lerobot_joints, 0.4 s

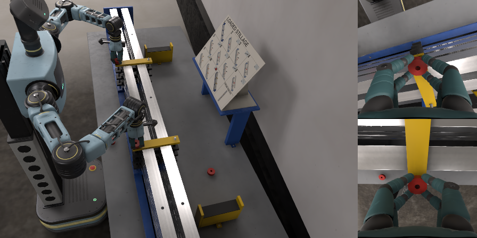R joints 96 76 -97 123 91 -88 134, 396 -295 262, 0 0 -100, 3 -100 0, 13, tips 20 -14 130, 19 16 130, -19 15 130, -19 -16 130. L joints 69 79 -68 124 87 -93 -61, 387 304 261, 0 -1 -100, 27 96 -1, 13, tips 19 15 130, 19 -14 130, -19 -15 130, -19 16 130. Torso joints 737. Base. Camera 306 -1061 1265, 23 64 -74, 96 -25 8
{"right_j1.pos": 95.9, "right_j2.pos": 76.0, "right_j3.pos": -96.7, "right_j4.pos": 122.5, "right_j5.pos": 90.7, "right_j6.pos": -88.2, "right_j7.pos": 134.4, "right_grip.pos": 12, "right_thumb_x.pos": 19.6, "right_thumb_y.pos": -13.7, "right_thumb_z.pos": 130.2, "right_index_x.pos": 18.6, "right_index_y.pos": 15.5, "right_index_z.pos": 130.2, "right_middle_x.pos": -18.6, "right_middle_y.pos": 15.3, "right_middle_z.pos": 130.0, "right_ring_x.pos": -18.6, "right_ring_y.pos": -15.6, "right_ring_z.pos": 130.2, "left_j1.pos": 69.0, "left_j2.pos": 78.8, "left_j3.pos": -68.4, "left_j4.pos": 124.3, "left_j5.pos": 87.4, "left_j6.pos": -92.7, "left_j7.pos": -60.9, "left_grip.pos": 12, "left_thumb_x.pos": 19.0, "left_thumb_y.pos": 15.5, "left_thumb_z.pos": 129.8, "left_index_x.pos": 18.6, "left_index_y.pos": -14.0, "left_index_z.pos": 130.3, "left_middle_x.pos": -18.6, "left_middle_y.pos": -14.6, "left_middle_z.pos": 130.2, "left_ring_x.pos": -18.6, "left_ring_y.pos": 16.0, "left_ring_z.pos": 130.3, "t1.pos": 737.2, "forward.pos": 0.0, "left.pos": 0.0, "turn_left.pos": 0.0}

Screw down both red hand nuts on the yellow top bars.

{"right_j1.pos": 94.5, "right_j2.pos": 76.1, "right_j3.pos": -95.2, "right_j4.pos": 122.9, "right_j5.pos": 90.1, "right_j6.pos": -88.6, "right_j7.pos": 163.3, "right_grip.pos": 0, "right_thumb_x.pos": 19.0, "right_thumb_y.pos": -3.7, "right_thumb_z.pos": 126.4, "right_index_x.pos": 18.6, "right_index_y.pos": 0.0, "right_index_z.pos": 123.8, "right_middle_x.pos": -18.6, "right_middle_y.pos": 0.2, "right_middle_z.pos": 123.6, "right_ring_x.pos": -18.6, "right_ring_y.pos": 0.3, "right_ring_z.pos": 123.4, "left_j1.pos": 67.8, "left_j2.pos": 78.5, "left_j3.pos": -66.9, "left_j4.pos": 124.0, "left_j5.pos": 87.2, "left_j6.pos": -93.2, "left_j7.pos": -121.1, "left_grip.pos": 0, "left_thumb_x.pos": 18.6, "left_thumb_y.pos": 6.6, "left_thumb_z.pos": 126.7, "left_index_x.pos": 18.6, "left_index_y.pos": 2.5, "left_index_z.pos": 122.9, "left_middle_x.pos": -18.6, "left_middle_y.pos": 2.3, "left_middle_z.pos": 123.2, "left_ring_x.pos": -18.6, "left_ring_y.pos": -1.0, "left_ring_z.pos": 123.4, "t1.pos": 737.3, "forward.pos": 0.0, "left.pos": 0.0, "turn_left.pos": 0.0}
